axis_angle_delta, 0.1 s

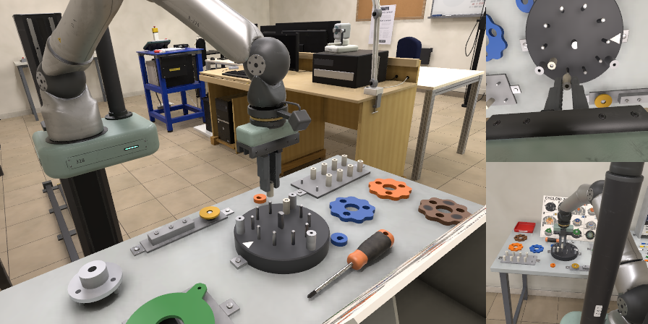R 624 233 98, 0 0 -100, 0 -100 0, 13. Base. Camera 1055 -118 389, -76 51 -40, 58 81 -6

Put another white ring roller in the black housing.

position: 0.1 -0.1 -2.1; rotation: -0.74 -0.67 -0.07 0.2; gripper: 0.0
base: 0.0 0.0 0.0
